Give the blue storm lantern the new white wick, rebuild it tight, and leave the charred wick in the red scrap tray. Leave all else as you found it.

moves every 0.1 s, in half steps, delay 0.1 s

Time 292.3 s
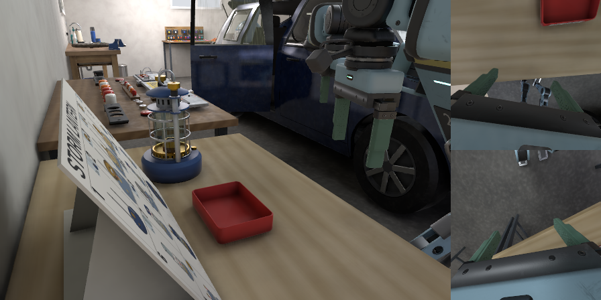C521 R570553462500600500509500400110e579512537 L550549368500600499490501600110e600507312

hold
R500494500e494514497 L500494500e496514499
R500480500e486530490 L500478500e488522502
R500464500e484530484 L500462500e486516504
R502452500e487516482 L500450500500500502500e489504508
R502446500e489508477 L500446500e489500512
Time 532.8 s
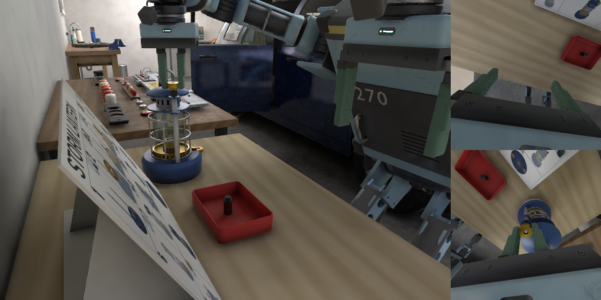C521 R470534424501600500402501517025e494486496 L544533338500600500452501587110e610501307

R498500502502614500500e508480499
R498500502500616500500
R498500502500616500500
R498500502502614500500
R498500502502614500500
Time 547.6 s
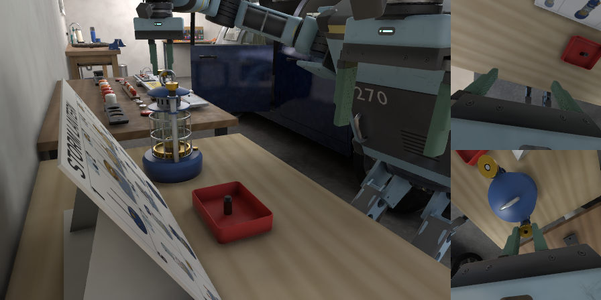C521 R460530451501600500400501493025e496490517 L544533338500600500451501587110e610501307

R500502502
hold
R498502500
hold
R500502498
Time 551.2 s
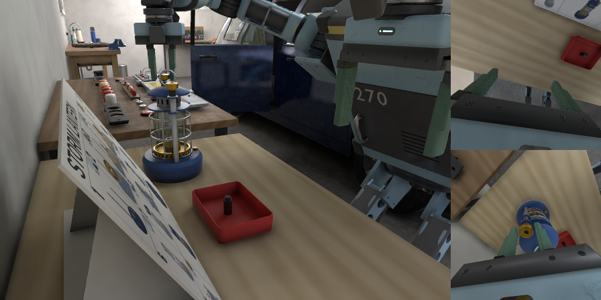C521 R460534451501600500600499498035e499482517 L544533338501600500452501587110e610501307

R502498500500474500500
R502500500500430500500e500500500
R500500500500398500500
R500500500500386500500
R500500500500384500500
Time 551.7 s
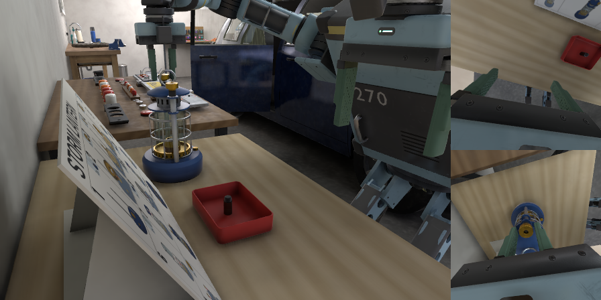C521 R460533451501600500586499550035e499483517 L544533338501600500452501587110e610501307

R500502500500386500500
R500500500500386500500e496508501
R500500500500386500500
R500500500500384500500
R500502500500386500500
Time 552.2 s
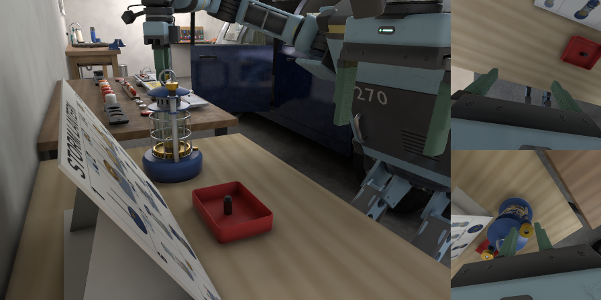C521 R460533451501600500498500600035e497486517 L544533338500600500452501587110e610501307

R500500500500386500500e498506498
R500500500500386500500
R500500500500384500500
R500500500500384498500
R500500500500386498500e498504498
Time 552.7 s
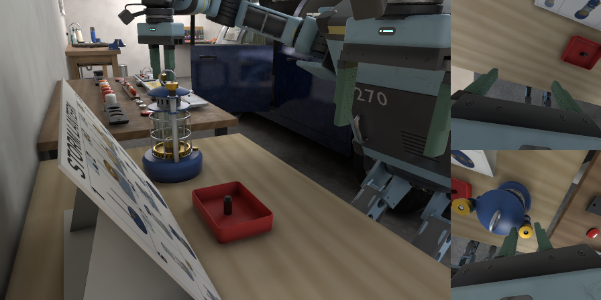C521 R460533451501600500412500547035e496489518 L544533338500600500451501587110e610501307

R500500500500386500500
R500500500500386500500
R500502500500386500500
R500500500500386500500
R500500500500384500500e498504498
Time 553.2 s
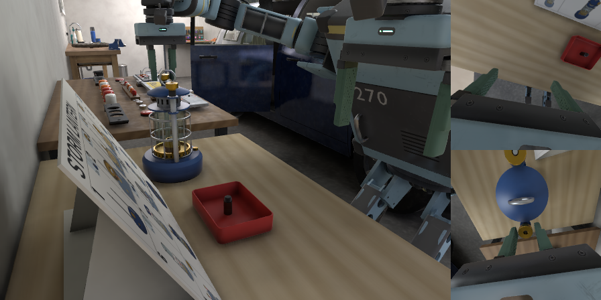C521 R460533451501600500415501447035e495492517 L544533338501600500452501587110e610501307

R500500500500386498500
R500500500500386498500
R500502500500386500500
R500500500500386500500e500504502
R500500500500386500500
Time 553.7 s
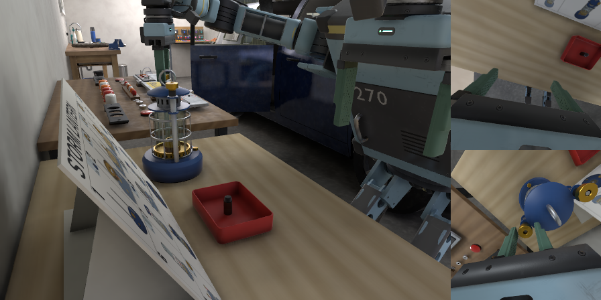C521 R460533451501600500505500400035e495494517 L544533338501600500452501587110e610501307

R500500500500384500500
R500500500500410500465
R500500500500456500500
hold
hold
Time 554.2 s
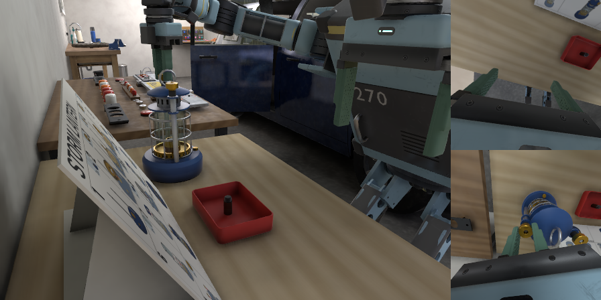C521 R460533451500600500570500429025e494496517 L544533338501600500451501587110e610501307

R500500500500526500500e502490500
R500500500500570500500
R500500500500602500500
R500500500500612500500
R500500500500614500500e502488498
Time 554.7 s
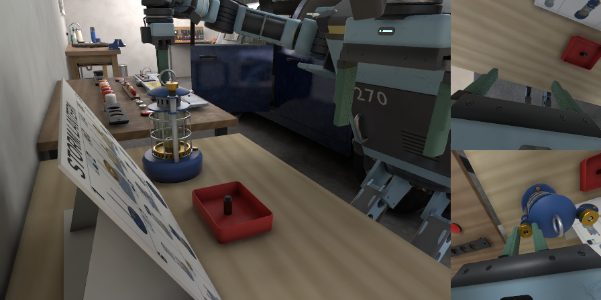C521 R460533451500600500523500403025e495494517 L544533338500600500452501587110e610501307

R500500500500616500500
R500500500500616500500
R500500500500614500500
R500500498500614500500e502490498
R500500498500616500500
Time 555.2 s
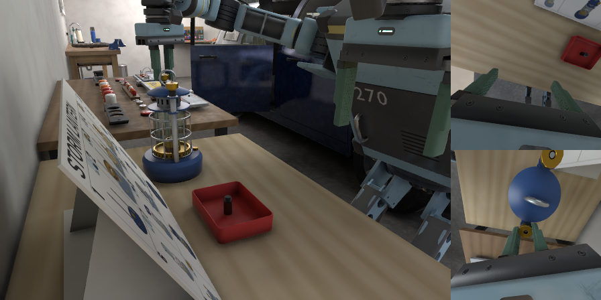C521 R460533452501600500427501432025e495493518 L544533339501600500452501587110e610501307

R500500498500616500500
R500500498500614500500e504488499
R500500498500614502500
R500500498502614500500
R500500498500614500500
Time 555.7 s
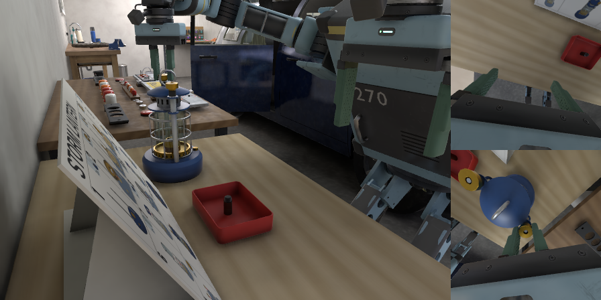C521 R460534452501600500405501531025e496490518 L544533339501600500451501587110e610501307

R500500498500614502500e504488501
R498500498502616502500
R498500498502616502500
R498500500502614502500e504488497
R500500500502614502500
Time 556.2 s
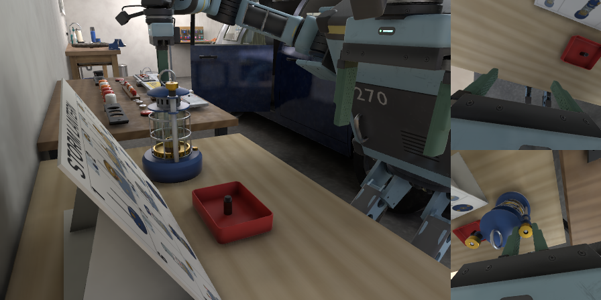C521 R460534451501600500480500598025e497488518 L544533339500600500452501587110e610501307

R500500500502614502500
R500500500502614500500e506484497
R500500500500616500500
R500500500500616500500
R500500500502614500500
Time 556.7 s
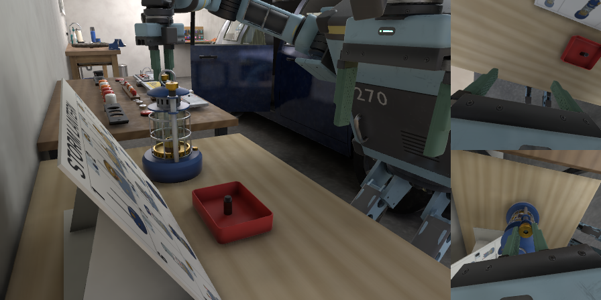C521 R460534451501600500576499565025e498484517 L544533338501600500451501587110e610501307

R500500500502614500500e505484495
R500500502500590500500
R500500502500544500500
R500500502502512500500
hold
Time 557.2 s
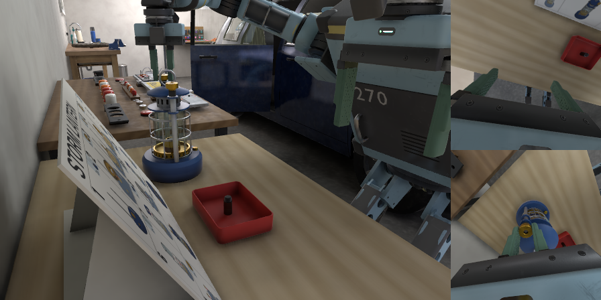C521 R460534451501600500600499499025e499482517 L544533338501600500451501587110e610501307

hold
R500500502500500500510
hold
hold
hold
R500498498502474500500
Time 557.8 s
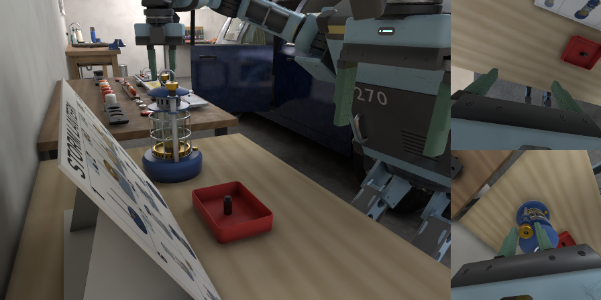C521 R460534452501600500600499499035e499482517 L544533339500600500452501587110e610501307

R500500498502430500500
R500500500500398500500
R500500502500388500500e496510503
R500500500500386500500
R500500498500384500500
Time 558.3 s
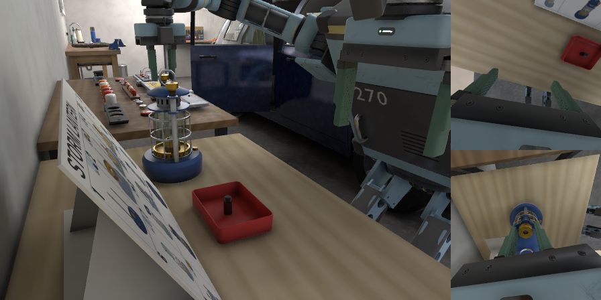C521 R460534452501600501581499559035e498484517 L544533338501600500452501587110e610501307

R500502500500384498500
R500502502500386498500e496508499
R500500500500386500500
R500498500500386500500
R500500500500386500500
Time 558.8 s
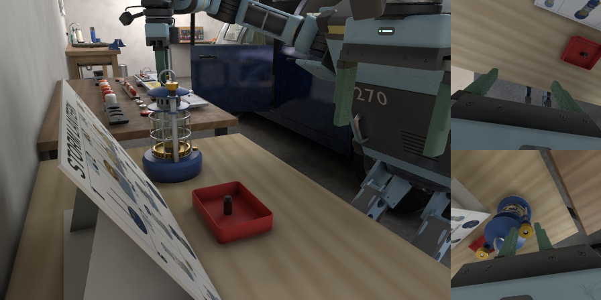C521 R460534451501600500488500599035e497487517 L544533339500600500452501587110e610501307

R500502500500386498500e498508500
R500502500500384498500
R500498498500384500500
R500500500500386500500
R502502500500386500500e498504500
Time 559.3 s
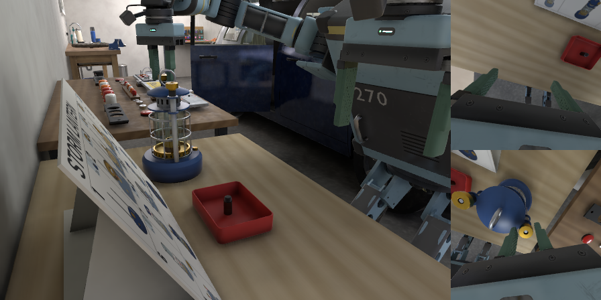C521 R460534451501600501407501538035e496490517 L544533338501600500452501587110e610501307

R500500500500386498500
R500498500500386498500
R500502500500386500500
R500502500500384500500e498508500
R500500500500384498500
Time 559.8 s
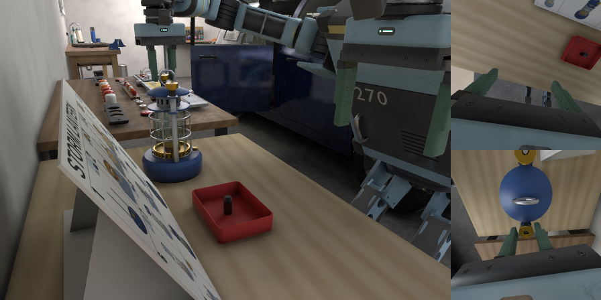C521 R460534451501600501421501438035e495492517 L544533338501600500452501587110e610501307

R500500500500386498500
R500500500500386500500e498504498
R500500500500386500500
R500500500500386500500
R500502500500386498500
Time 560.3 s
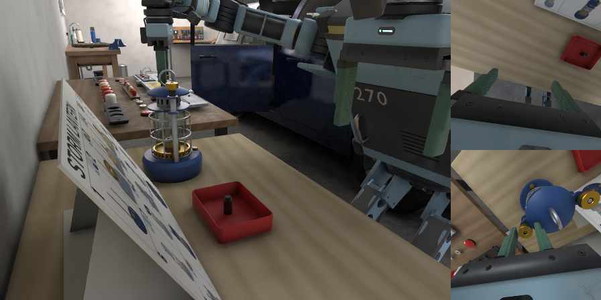C521 R460534451500600501515501401035e495494517 L544533338500600500451501587110e610501307

R500500500500410498465e500500500
R500500500500456500500
R500500500500488500500
hold
R500498498500526500500
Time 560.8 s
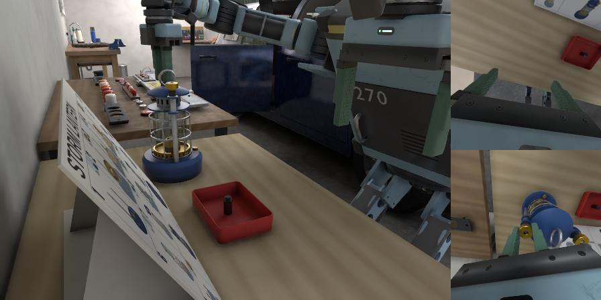C521 R460534452501600501570500429025e495495517 L544533339501600500452501587110e610501307

R500500498500570500500
R500500498500602502500
R500500500500614502500
R500500500500616502500e505488503
R500498500500614502500
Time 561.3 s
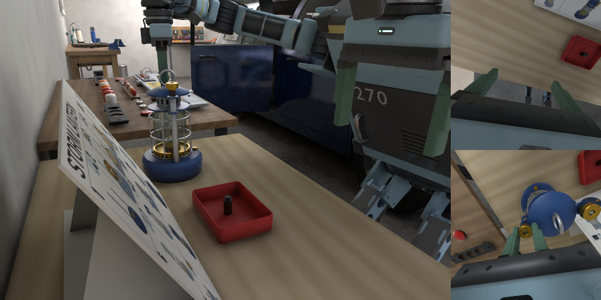C521 R460534452501600500513500401025e495495517 L544533339501600500452501587110e610501307

R500498500502614502500
R500498500502614502500
R500498500502616502500e504488501
R500498500502616502500
R500498500502614500500
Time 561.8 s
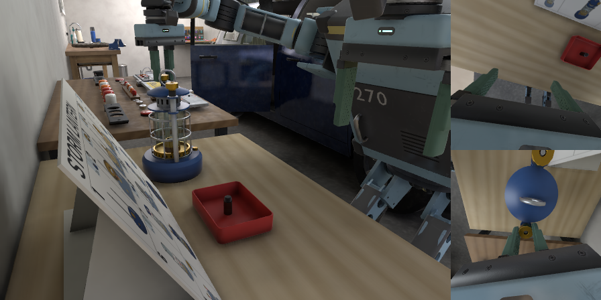C521 R460534451501600500420501440025e495492518 L544533338501600500451501587110e610501307

R500498500502614500500e504488499
R500498500502616500500
R500498500502616500500
R500498500502614502500
R502498500502614500500e504488497
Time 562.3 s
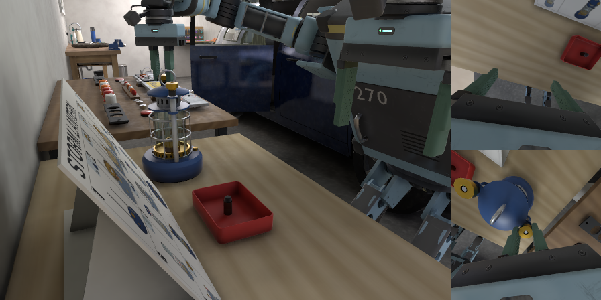C521 R460534451501600500409501541025e496490518 L544533339500600500452501587110e610501307

R502498500502614500500
R502498500502614500500
R500498500502616500500e506484499
R500498500502616500500
R500498500502614500500
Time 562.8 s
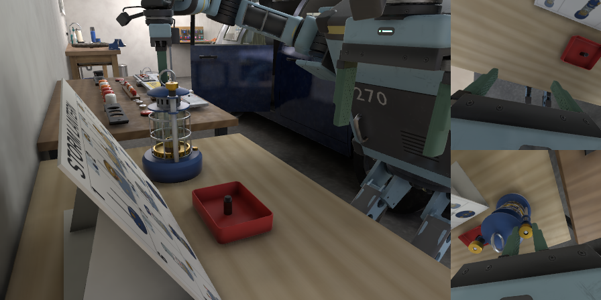C521 R460534451501600500490500600025e497487518 L544533339501600500451501587110e610501307

R500498500502614500500
R500498500502614500500e506484497
R500498500502616500500
R500498500502616500500
R500498500502614500500
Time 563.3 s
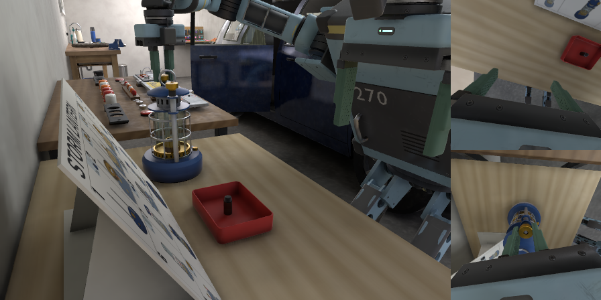C521 R460534451501600500582500557025e498484518 L544533339500600500452501587110e610501307

R500498500502588500500e505484495
R500498500502544500500
hold
R500498500500502500500
hold
